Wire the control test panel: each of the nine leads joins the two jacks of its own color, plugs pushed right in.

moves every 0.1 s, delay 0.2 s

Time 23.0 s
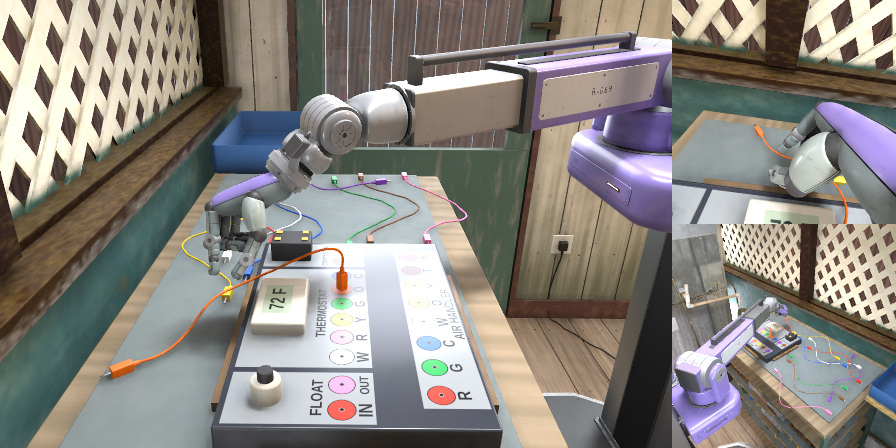C523 R460584403487586450403500526003t515532622i516563622m506536587r491531579l482532571e517541435

R475514484494516504500
R475514484495516504500
R476516484495515503500
R478516485495515503500
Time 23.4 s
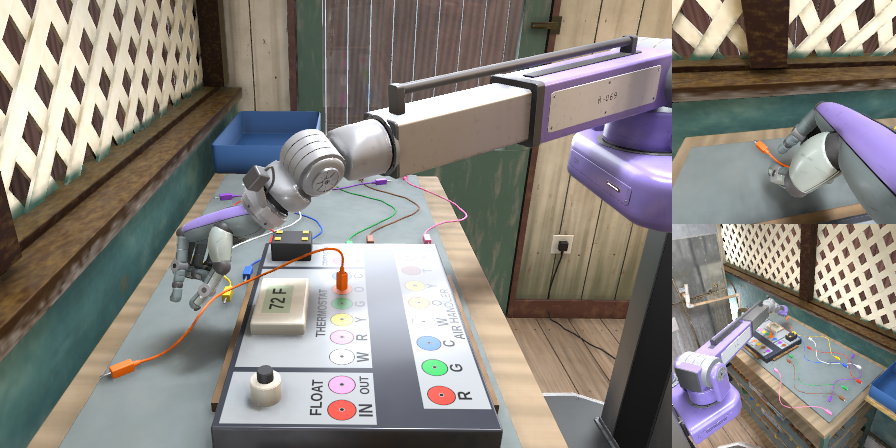C523 R448590395472580448412500548003t515532622i516563622m506536587r491531579l482532571e510549424

R480516487496514504500
R484515489497511503500
R489513493497507502500
R494509497498504501500
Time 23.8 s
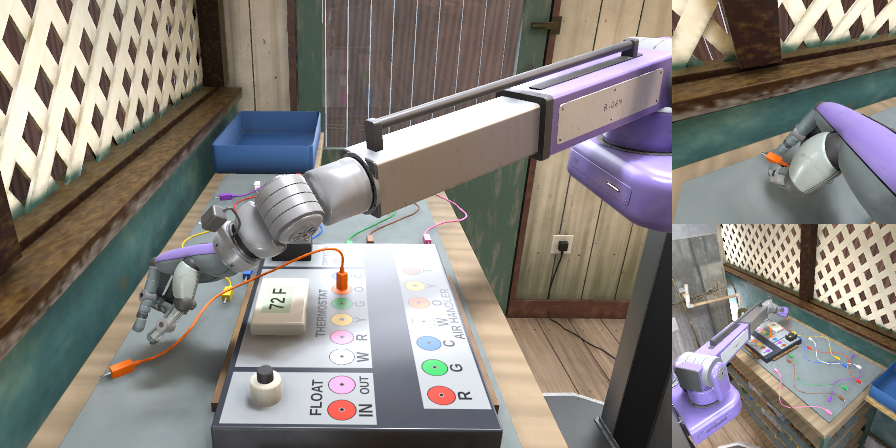C523 R438597388457575450424500565003t515532622i516563622m506536587r491531579l482532571e503558411

R498505500
hold
R501499501
hold
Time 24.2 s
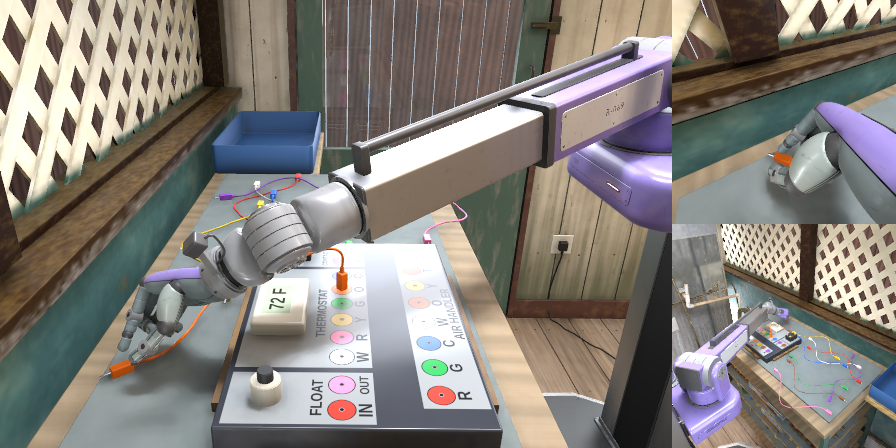C523 R434602386452573452429500571003t515532622i516563622m506536587r491531579l482532571e500563407

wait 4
R501497501
hold
hold
hold
R500501502500501500500
